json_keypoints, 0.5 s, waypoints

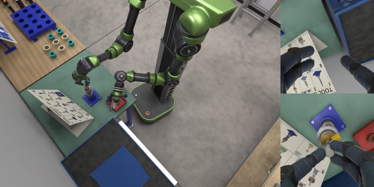R 619 -89 1104, 1 0 -100, -94 34 -1, 5, tips 0 -10 145, 12 12 147, -12 11 146. L 535 151 1088, 57 9 -82, 22 94 26, 40, tips 0 29 146, 12 -28 147, -12 -28 147. Base. Camera 591 595 2257, -23 -33 -92, -86 51 3
{"right": {"points": [617.6, -88.9, 1224.2, 630.4, -93.2, 1104.3, 606.6, -84.7, 1104.1], "thumb": [0.0, -10.4, 145.2], "index": [11.5, 12.5, 146.7], "middle": [-11.5, 11.4, 146.1]}, "left": {"points": [466.5, 140.4, 1186.1, 541.7, 179.2, 1095.8, 528.2, 122.6, 1080.3], "thumb": [0.0, 29.5, 145.9], "index": [11.5, -28.2, 146.7], "middle": [-11.5, -27.6, 147.0]}, "base": [0.0, 0.0, 0.000]}

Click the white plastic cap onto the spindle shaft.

{"right": {"points": [618.0, -87.9, 1221.6, 628.5, -91.2, 1101.7, 609.6, -84.5, 1101.5], "thumb": [0.0, -3.7, 142.4], "index": [11.5, 5.7, 144.0], "middle": [-11.5, 6.8, 144.5]}, "left": {"points": [466.4, 139.9, 1186.1, 541.6, 178.9, 1095.9, 528.0, 122.3, 1080.3], "thumb": [0.0, 29.5, 145.8], "index": [11.5, -27.9, 146.6], "middle": [-11.5, -27.7, 146.9]}}
